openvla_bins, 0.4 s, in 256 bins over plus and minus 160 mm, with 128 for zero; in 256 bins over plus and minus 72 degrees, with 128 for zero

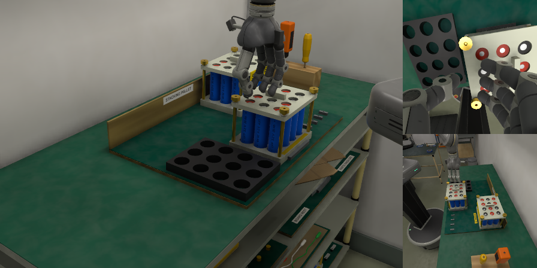R 136 -119 1157, -2 89 45, 74 -29 61, 32, tips 0 -28 176, 30 25 178, 0 26 178, -30 25 178. Base. Camera 623, 2 -89 -45

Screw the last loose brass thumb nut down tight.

140 132 120 130 69 98 53 128 128 128 128 128 128 128 128 128 128 128 128 128 128 128
